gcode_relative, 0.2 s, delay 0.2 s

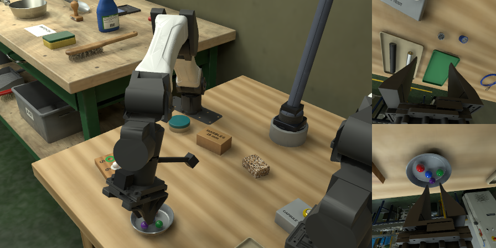R 491 -53 37, 35 2 -94, -1 100 2, 26. L 397 294 111, -2 -2 -100, -1 100 -2, 75. Camera 855 367 599, -64 -55 -53, -66 76 0

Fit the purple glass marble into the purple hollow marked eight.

T1 G91 G1 X-0.6 Y-0.3 Z-6.4 A-0.4 B0.6 C0.0 S25.6
